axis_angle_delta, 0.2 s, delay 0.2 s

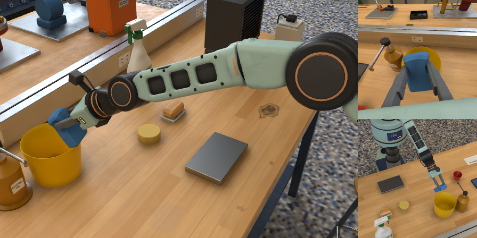R 956 52 195, 82 16 -55, 26 -96 11, 37. Camera 344 539 740, 41 -69 -59, -85 -52 1

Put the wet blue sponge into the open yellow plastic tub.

position: 3.6 -0.1 -0.8; rotation: 0.48 -0.49 -0.73 14.9; gripper: 3.5
